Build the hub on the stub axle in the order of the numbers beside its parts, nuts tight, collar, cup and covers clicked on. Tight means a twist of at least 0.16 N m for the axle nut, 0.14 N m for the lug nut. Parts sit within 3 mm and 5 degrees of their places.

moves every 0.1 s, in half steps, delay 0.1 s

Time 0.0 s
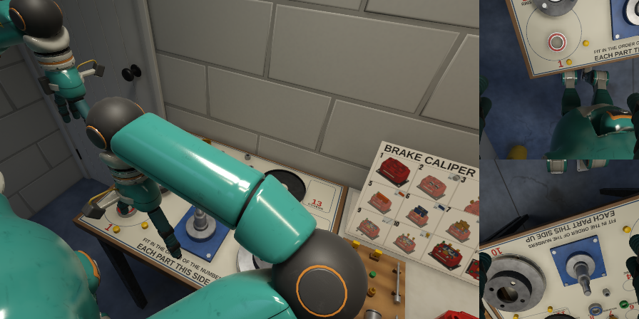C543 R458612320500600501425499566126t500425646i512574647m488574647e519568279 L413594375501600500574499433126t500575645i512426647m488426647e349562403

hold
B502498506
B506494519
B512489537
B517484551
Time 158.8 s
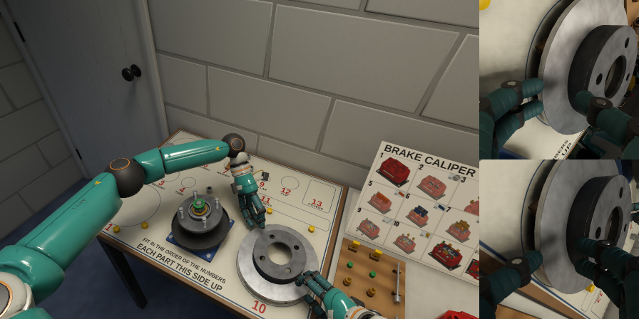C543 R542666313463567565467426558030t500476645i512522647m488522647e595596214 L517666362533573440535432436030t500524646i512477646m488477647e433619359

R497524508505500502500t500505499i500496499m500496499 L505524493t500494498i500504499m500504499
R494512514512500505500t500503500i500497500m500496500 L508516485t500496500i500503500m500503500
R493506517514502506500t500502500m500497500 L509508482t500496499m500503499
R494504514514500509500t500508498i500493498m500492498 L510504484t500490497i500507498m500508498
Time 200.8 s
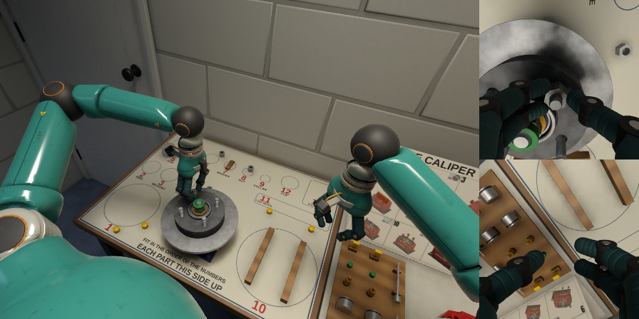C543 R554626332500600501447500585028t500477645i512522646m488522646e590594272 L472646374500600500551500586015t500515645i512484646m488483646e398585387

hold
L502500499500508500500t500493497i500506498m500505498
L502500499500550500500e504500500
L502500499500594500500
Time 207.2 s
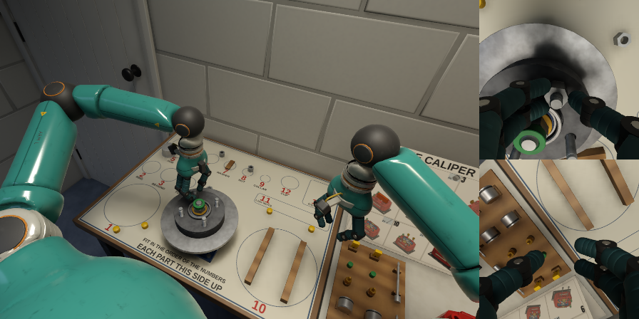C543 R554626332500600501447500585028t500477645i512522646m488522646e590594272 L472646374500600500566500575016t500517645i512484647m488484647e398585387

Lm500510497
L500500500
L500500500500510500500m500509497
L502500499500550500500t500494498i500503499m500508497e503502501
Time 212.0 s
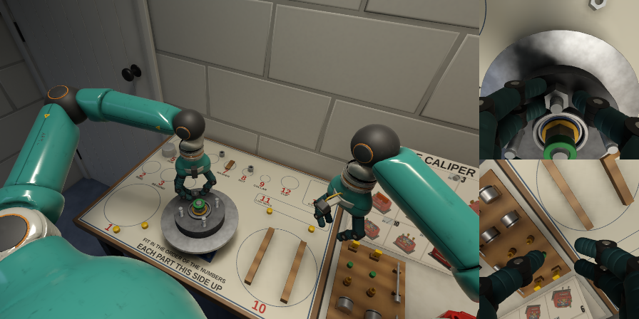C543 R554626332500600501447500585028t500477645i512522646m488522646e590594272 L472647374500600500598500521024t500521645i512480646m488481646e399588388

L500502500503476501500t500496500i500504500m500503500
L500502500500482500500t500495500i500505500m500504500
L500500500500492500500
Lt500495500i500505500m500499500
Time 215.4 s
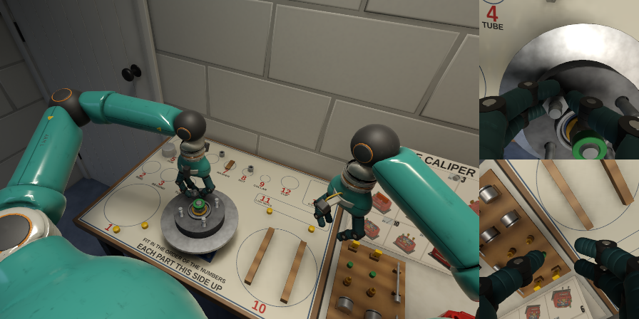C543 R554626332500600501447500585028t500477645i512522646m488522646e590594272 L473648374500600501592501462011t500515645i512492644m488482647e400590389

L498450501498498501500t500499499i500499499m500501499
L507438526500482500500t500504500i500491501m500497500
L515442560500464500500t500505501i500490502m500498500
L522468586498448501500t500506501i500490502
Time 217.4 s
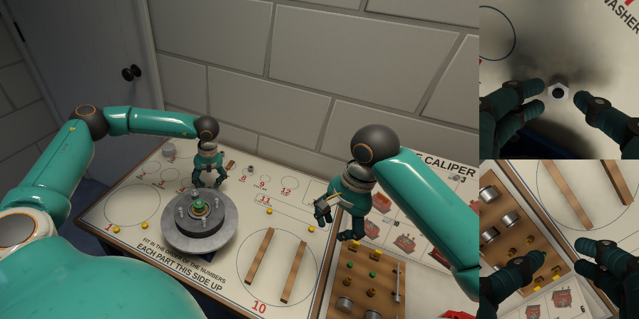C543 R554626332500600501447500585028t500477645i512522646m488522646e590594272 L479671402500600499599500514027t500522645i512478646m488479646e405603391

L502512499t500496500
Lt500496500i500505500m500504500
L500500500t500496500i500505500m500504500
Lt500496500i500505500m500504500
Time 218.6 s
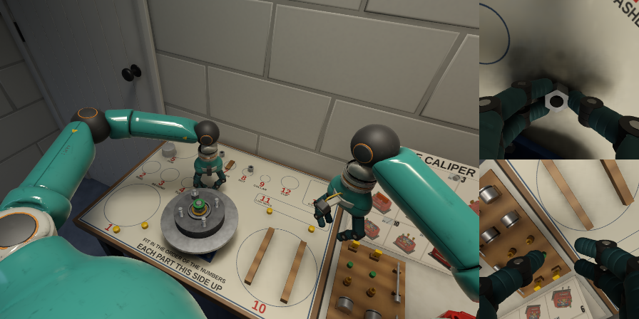C543 R554626332500600501447500585028t500477645i512522646m488522646e590594272 L479674402500600500599500514013t500515645i512486646m488484646e406605391

L499470498e499478498
L499442498
L499410494500498500500
L499390489501494502500
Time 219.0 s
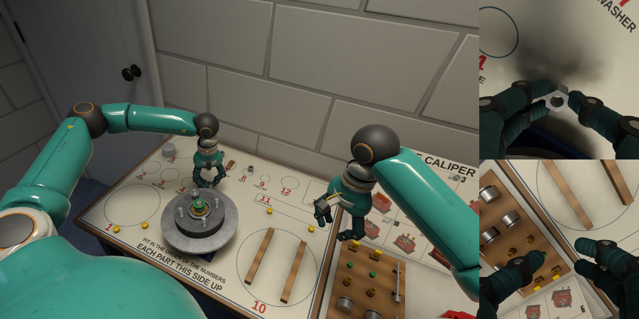C543 R554626332500600501447500585028t500477645i512522646m488522646e590594272 L479667401500600500599500514013t500515645i512486646m488484646e405600391

L500384478501486502500
L502390461500478500500
L501416432500460500500e500448487
L500448403500442500500e502452486
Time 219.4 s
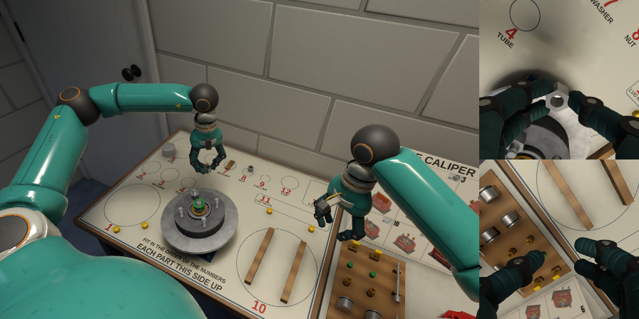C543 R554626332500600501447500585028t500477645i512522646m488522646e590594272 L479640394501600500596499528013t500515645i512486646m488484646e405589389

L500476387498434501500e507462487
L504494381498430501500
L504500381498428501500
L502502386498430501500
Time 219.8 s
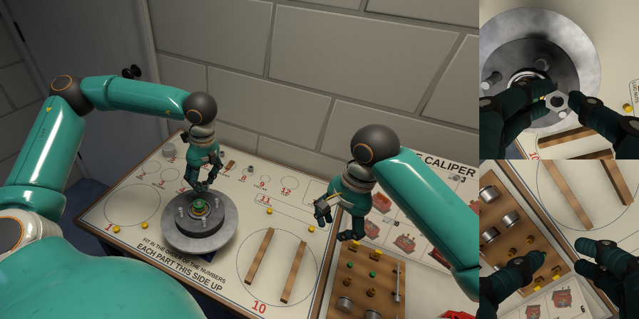C543 R554626332500600501447500585028t500477645i512522646m488522646e590594272 L480635369500600501571499571013t500515645i512486646m488484646e406580386

L503502409498444501500
L500500435500460500500
L501500466499478498500
hold
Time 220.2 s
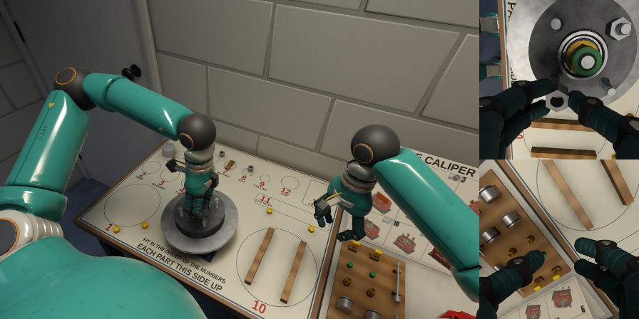C543 R554626332500600501447500585028t500477645i512522646m488522646e590594272 L480635351500600501540499592013t500515645i512486646m488484646e412574383

hold
L501500502498500501500
hold
L500502500
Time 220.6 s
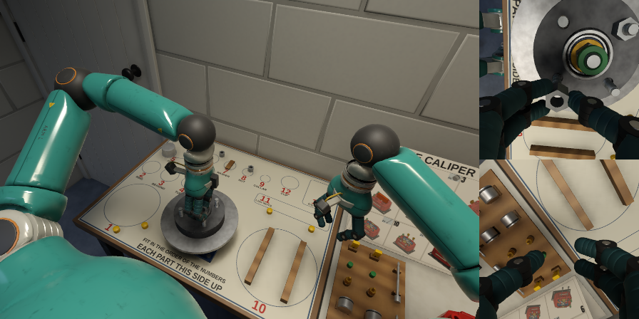C543 R554626332500600501447500585028t500477645i512522646m488522646e590594272 L480635351500600500538500592013t500515645i512486646m488484646e413574383

L502514499497500499500
L502528499
L502536499497500499500
L500536500e503514505
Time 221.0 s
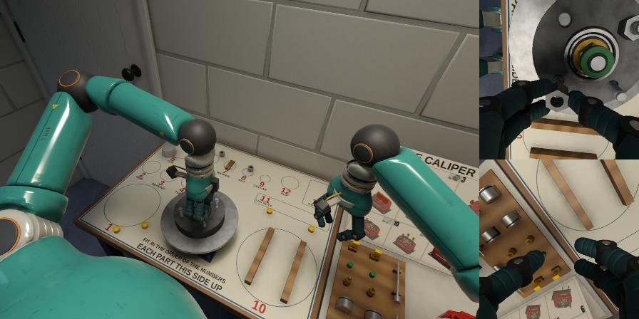C543 R554626332500600501447500585028t500477645i512522646m488522646e590594272 L481640351500600498538501592013t500515645i512486646m488484646e413576384

L500532500e502508504
L500524500
L499514498
hold
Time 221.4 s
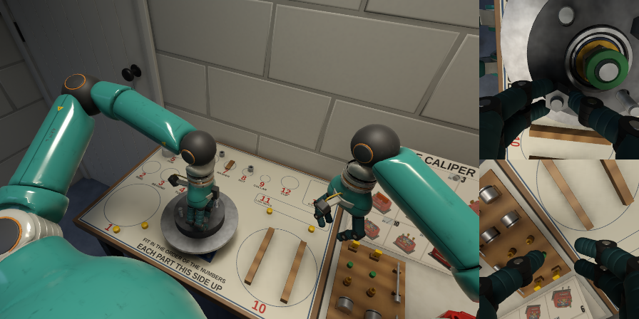C543 R554626332500600501447500585028t500477645i512522646m488522646e590594272 L481646350501600498538502592013t500515645i512486646m488485646e414578385

Li500505499m500508497
hold
L500502500500508500500
L503502501503550501500
L504502500504594503500t500491497i500506498
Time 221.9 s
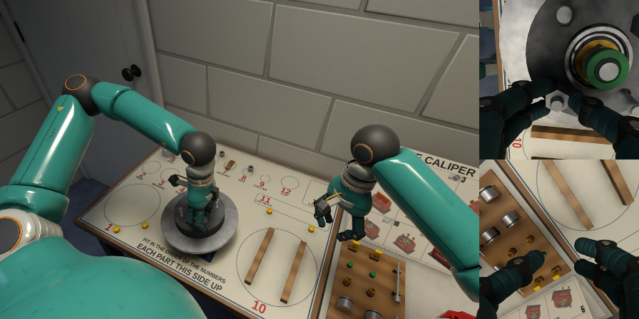C543 R554626332500600501447500585028t500477645i512522646m488522646e590594272 L481646350501600498545501589013t500515645i512486646m488485646e414579385

L504502498503614501500m500508497
L502502499500618500500i500507498e505520506
L502502499500620500500
L501500497500616500500
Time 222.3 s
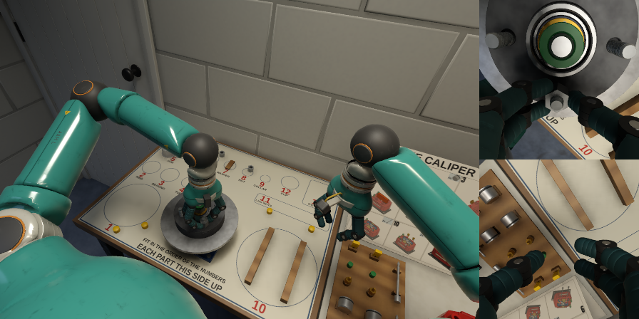C543 R554626332500600501447500585028t500477645i512522646m488522646e590594272 L481646350499600500597501525013t500515645i512486646m488485646e416583386

L501500497500590500500e503516505
L502502499500560500500t500493497i500505498m500506497
L502500499500532500500t500498499i500502499m500502499
Lt500501500i500499500m500499500
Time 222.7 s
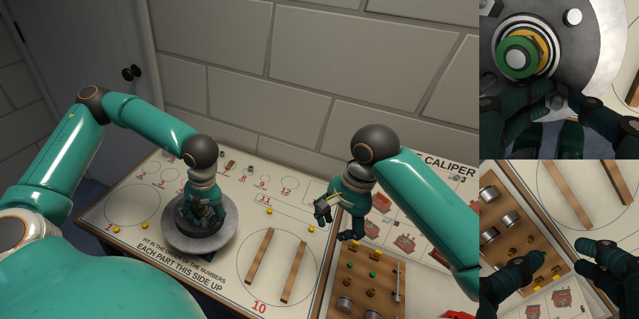C543 R554626332500600501447500585028t500477645i512522646m488522646e590594272 L481646350499600500594501467013t500515645i512486646m488485646e417587387

L500498500500502500500t500502500i500498500m500498500
L500498500500494500500t500503500i500497500m500497500
L500498500500452500500t500503500i500497500
L501496502500406500500m500498500e495476494
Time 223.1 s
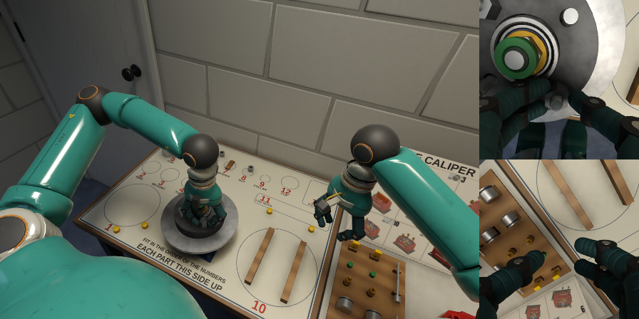C543 R554626332500600501447500585028t500477645i512522646m488522646e590594272 L481646350499600500596501471019t500518645i512483647m488481646e417587387

L499496503500386500500i500498500m500499500
L499498503502382499500t500497501i500504500m500503501
L499500503502384499500t500496500i500505500m500504500
L499500503502382499500t500496500m500505500e494474492
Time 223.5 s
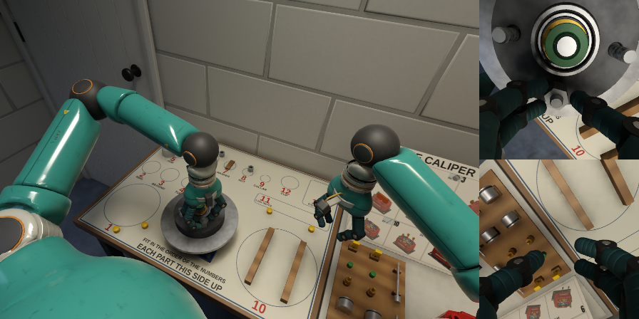C543 R554626332500600501447500585028t500477645i512522646m488522646e590594272 L481645350499600500590501543021t500519645i512482647m488481646e416582386

L496502502500382500500t500499500i500501500m500501500
L500502500500398500500t500496498i500503498m500504498
L502502499500482500500t500492496i500506497m500507497
L504502500500570500500t500492497m500506498e504508503
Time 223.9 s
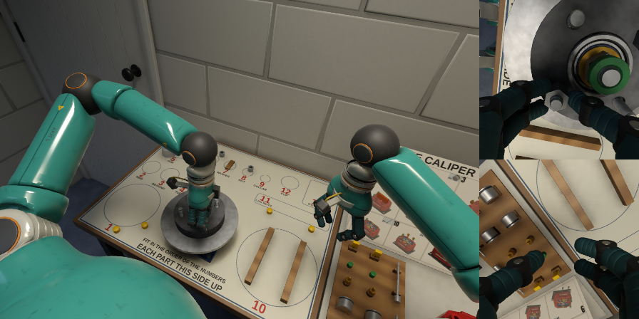C543 R554626332500600501447500585028t500477645i512522646m488522646e590594272 L481646351499600500526500597015t500516645i512485647m488483646e415578384

L504500498500610500500i500507498m500506498
L504500498500618500500t500494498i500506498m500505499
L503500496498620501500t500493497i500507498m500506498
L501500497498618501500t500492497e505520506
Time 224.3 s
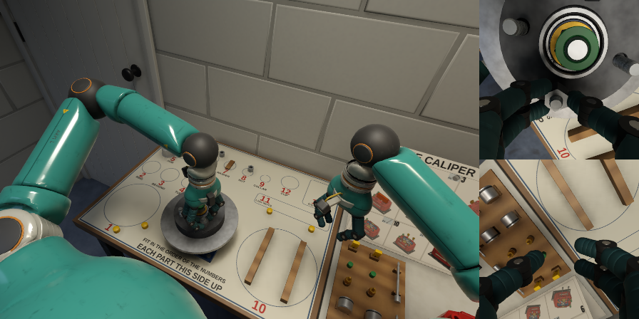C543 R554626332500600501447500585028t500477645i512522646m488522646e590594272 L481646350499600500588500547013t500515645i512485646m488484646e416581386

L501500497497616499500m500507498
L501500497500608500500t500494498i500506498m500505498
L499498498500566500500t500498499i500502499m500502499
L499498498500524500500t500501500i500499500m500499500
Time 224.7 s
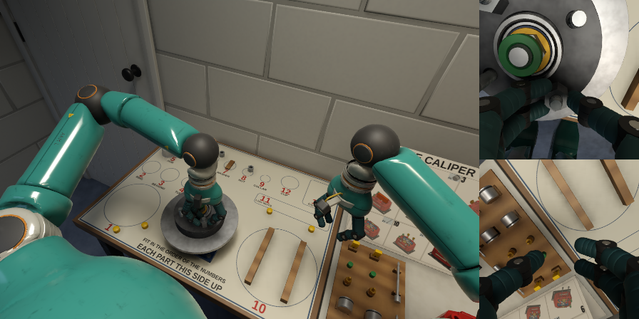C543 R554626332500600501447500585028t500477645i512522646m488522646e590594272 L481646350499600500595501469013t500515645i512485646m488484646e417586387

L500498500t500502500i500498500m500498500
L500498500500494500500t500503500i500497500m500497500
L500498500500452500500
L501498502500406500500i500498500m500498500e496476493
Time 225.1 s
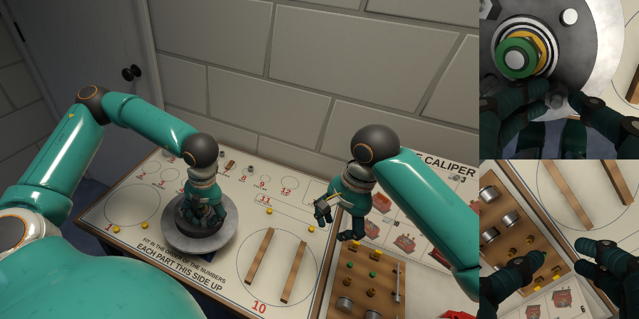C543 R554626332500600501447500585028t500477645i512522646m488522646e590594272 L481645350499600500596501471019t500518645i512482647m488481646e417587387

L499498503500386500500m500500499
L499500503502382499500t500497500i500504500m500504500
L499500503502382499500i500505500
L499500503500382500500t500496501e494476492
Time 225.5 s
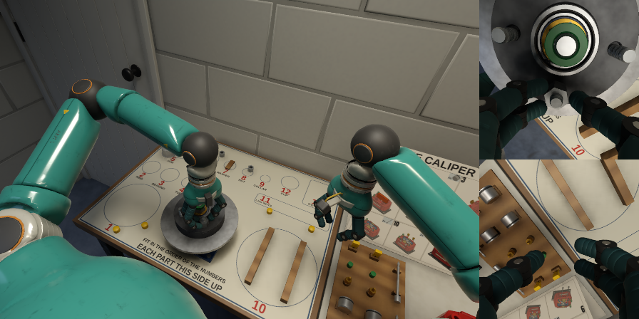C543 R554626332500600501447500585028t500477645i512522646m488522646e590594272 L481645350500600500585500553018t500517645i512483647m488482646e416582386

L496502502500382500500t500500499i500501500m500500499
L498504501500398500500t500496498i500503498m500503498
L502504499500480500500t500493497i500506498m500506498
L504502498500570500500t500494498i500505498m500504499e506510504
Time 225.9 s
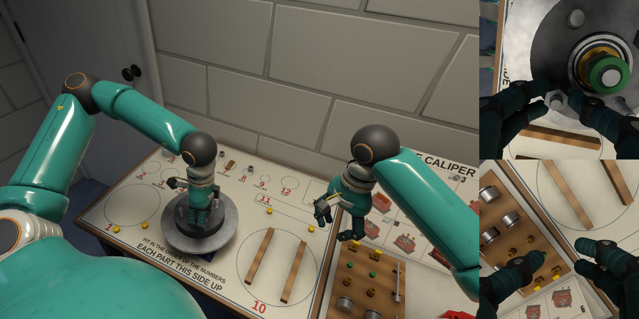C543 R554626332500600501447500585028t500477645i512522646m488522646e590594272 L481646351500600500526500597015t500516645i512484646m488483646e415578384

L504502498500610500500t500494498i500506498
L504500498500618500500t500495498i500505498
L502500499498620501500t500494498i500506498m500503499
L501500497498618501500t500493497i500507497m500504499e504522507
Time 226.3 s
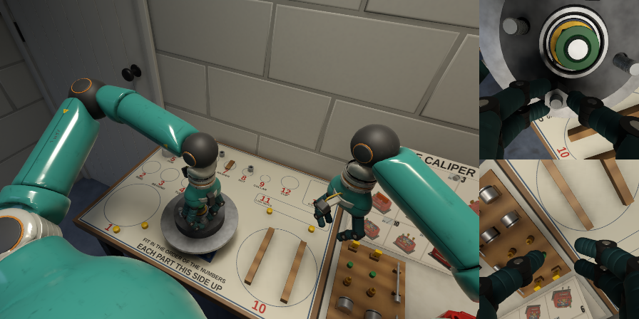C543 R554626332500600501447500585028t500477645i512522646m488522646e590594272 L481646350500600500588500548014t500515644i512484646m488484646e416581386

L501500497500616500500
L501500497500608500500t500495498i500505498m500503499
L499498498500566500500t500498500i500501500m500501500e501506502
L500498500500524500500t500501500i500499500m500499500
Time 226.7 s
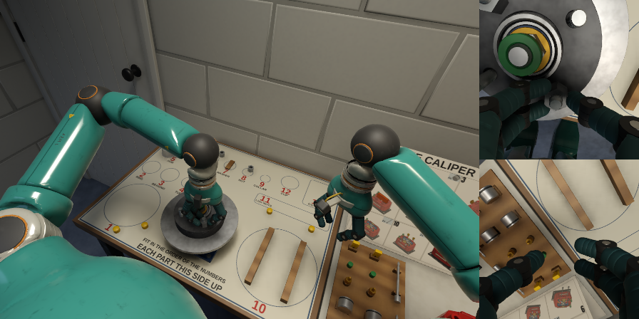C543 R554626332500600501447500585028t500477645i512522646m488522646e590594272 L481646350499600500595501469014t500515644i512484646m488484646e417587387

L500498500t500502500i500497500m500498500
L500498500500494500500t500502500m500497500
L501498502500452500500
L499500503500406500500t500501500
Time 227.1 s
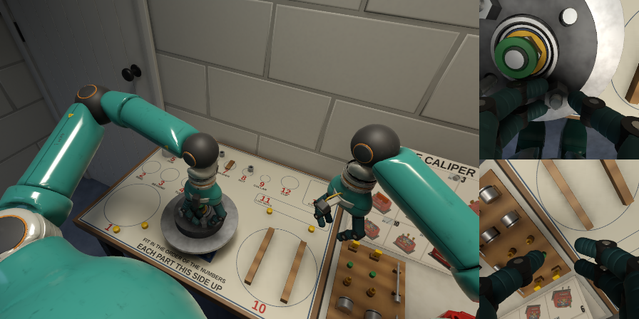C543 R554626332500600501447500585028t500477645i512522646m488522646e590594272 L481645350499600500596501471019t500517645i512482646m488481646e417586387

L499500503500386500500m500501500
L499500503502382499500t500501501i500503501m500503501e495472491
L499500503502382499500t500501501i500504501
L498500501500382500500m500499500
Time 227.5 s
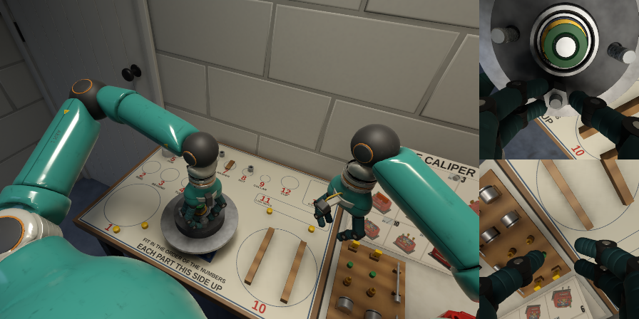C543 R554626332500600501447499585028t500477645i512522646m488522646e590594272 L481645350500600500585500553020t500518645i512482647m488481647e416582386

L498502501500382500500t500499499i500501499m500502499
L498502501500390500500t500495498i500503498m500504498e495474489
L498504501500432500500t500491497i500506497m500507498
L500502500500476500500t500490497i500507498m500508498
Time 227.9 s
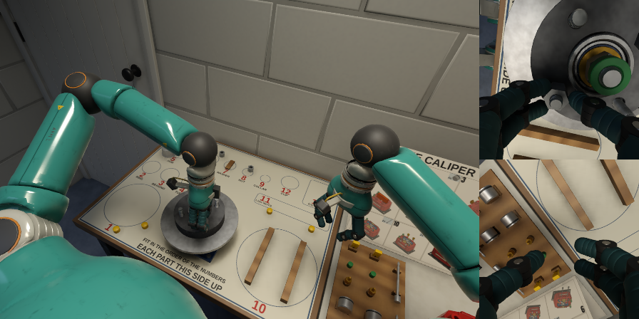C543 R554626332500600501447500585028t500477645i512522646m488522646e590594272 L481646351500600500519500598016t500517645i512485646m488483646e415577384

Lt500495499i500503499m500505499
Li500503499m500506498
L500500500500508500500t500495498
L502500499500550500500t500493498i500504499m500507498
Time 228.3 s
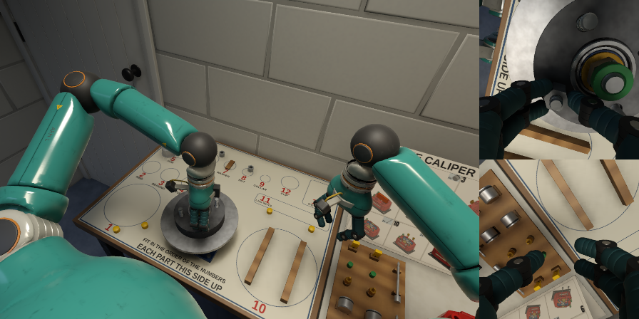C543 R554626332500600501447500585028t500477645i512522646m488522646e590594272 L481646351500600500515501599014t500516645i512486646m488483646e415576384

L502500499500594500500t500493497i500505498m500507498
L504498498500614500500t500492497m500508498
L503500496500618500500t500491496i500506498m500509497e508522507
L503500496500618500500
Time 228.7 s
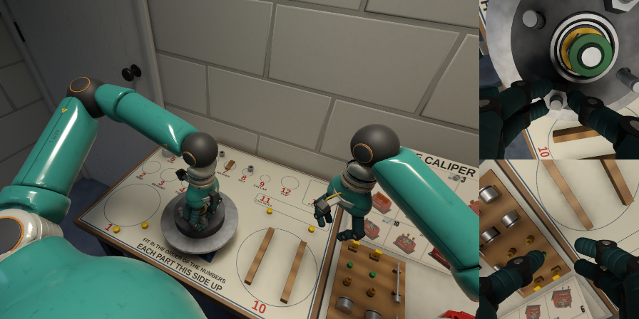C543 R554626332500600501447500585028t500477645i512522646m488522646e590594272 L481646350499600500575500566014t500515645i512486646m488484646e415581385

L501498497500618500500e505516504
L500498496498616501500t500491497
L500498496498606501500t500493498i500505499m500507498
L501498497500566500500t500498499i500501499m500502499
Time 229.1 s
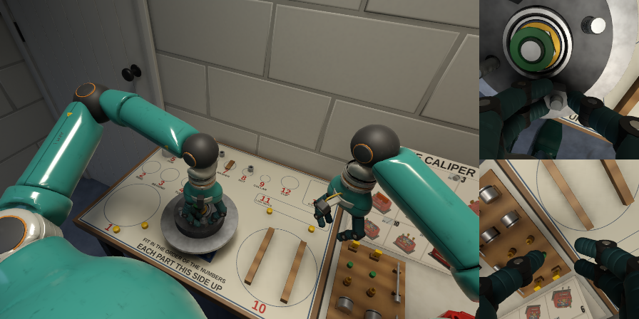C543 R554626332500600501447500585028t500477645i512522646m488522646e590594272 L481646350499600500599501484014t500515645i512486646m488484646e417585387

L499496498500524500500t500501500i500499500m500499500
L499498498500506500500t500502500i500498500m500498500
L500498500500494500500t500502500i500497500m500497500
L500498500500452500500
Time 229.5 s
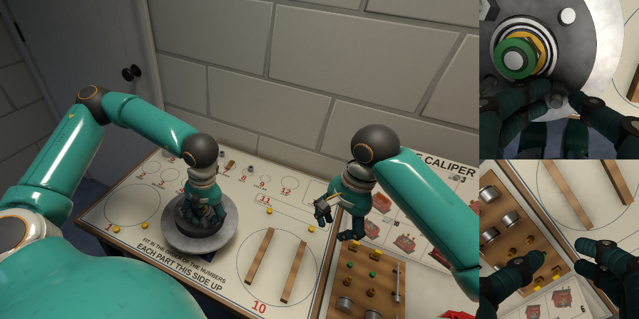C543 R554626332500600501447500585028t500477645i512522646m488522646e590594272 L481645350499600500594501465018t500517645i512484646m488482647e417587387

L501498502500406500500m500499500e495476494
L499500503500386500500
L499500503502382499500t500497500i500499500m500504500
L499500503503382501500t500496500m500505500
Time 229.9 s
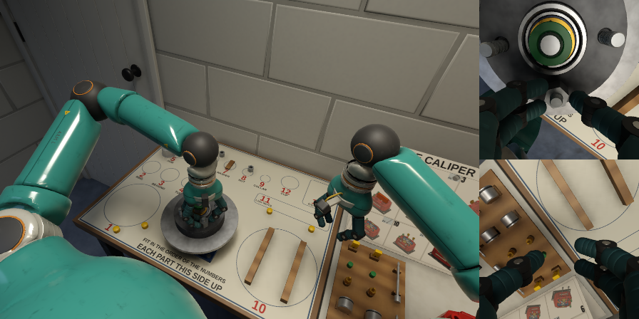C543 R554626332500600501447500585028t500477645i512522646m488522646e590594272 L481645350500600500595501532020t500518645i512482646m488481646e416583386

L499500503500382500500t500499500e494476492
L496504502500382500500t500499499m500501499
L496504502500398500500t500496498i500504499m500504498
L500502500500482500500t500491497i500507498m500507497
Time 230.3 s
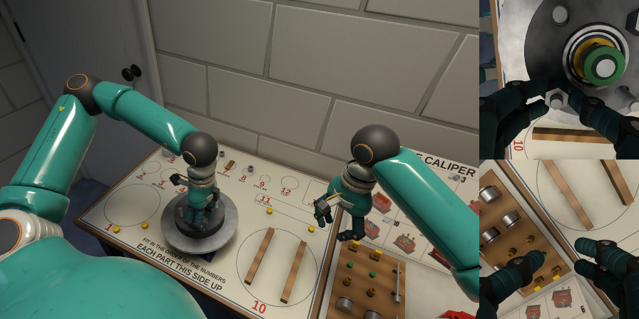C543 R554626332500600501447500585028t500477645i512522646m488522646e590594272 L481646350499600500544500590018t500517645i512481646m488483647e415578385

L502500499500570500500t500490497i500508498m500507498e506512504
L502500499500610500500t500493498i500506499m500505499
L501500497500618500500t500495498i500505499m500503499e504520507
L501500497500620500500m500504499
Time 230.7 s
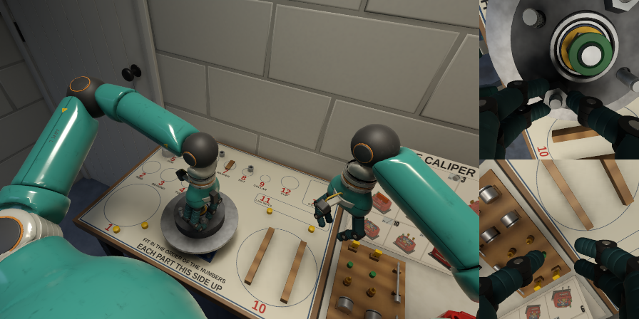C543 R554626332500600501447499585028t500477645i512522646m488522646e590594272 L481646350500600500567500574014t500515645i512483646m488485646e416580385

L501500497498618501500t500493497i500506498
L501500497498616501500t500492497m500505499e504520507
L499500498500606500500t500493497i500505498m500504498
L499500498500568500500t500498499i500502499m500501499
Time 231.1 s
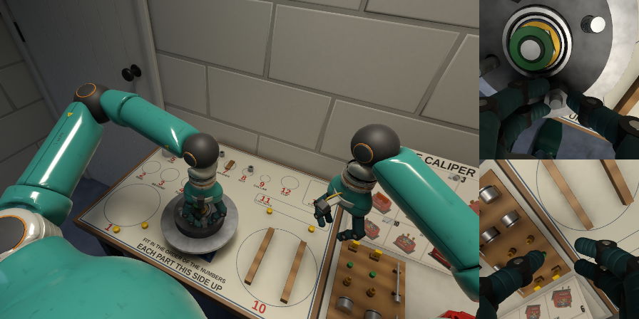C543 R554626332500600501447499585028t500477645i512522646m488522646e590594272 L481646350499600500599501484014t500515645i512483646m488485646e417585387

L500498500t500501500i500499500m500499500
L500498500500504500500t500502500i500498500m500498500
L500498500500494500500t500503500i500497500m500497500
L501498502500452500500
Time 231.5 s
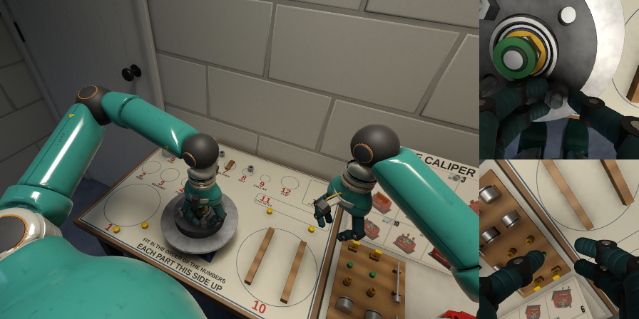C543 R554626332500600501447500585028t500477645i512522646m488522646e590594272 L481646350499600500594501465017t500517645i512481646m488484646e417587387

L501498502502406499500i500499500e495476494
L499500503502386499500t500502500m500498500
L499500503500382500500t500497501i500503501m500503501
L499500503500382500500i500504501
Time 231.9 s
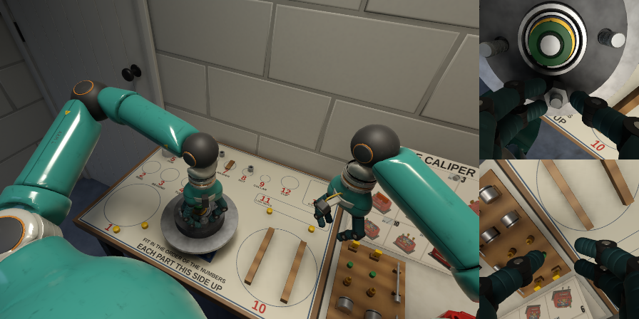C543 R554626332500600501447500585028t500477645i512522646m488522646e590594272 L481645350499600500594501533022t500519645i512480646m488481646e416583386

L499500503502382499500i500505500e495470489
L496502502500382500500t500499500i500503500m500501500
L496502500500398500500t500496498i500503498m500503498
L500502500500482500500t500491496i500505498m500507497
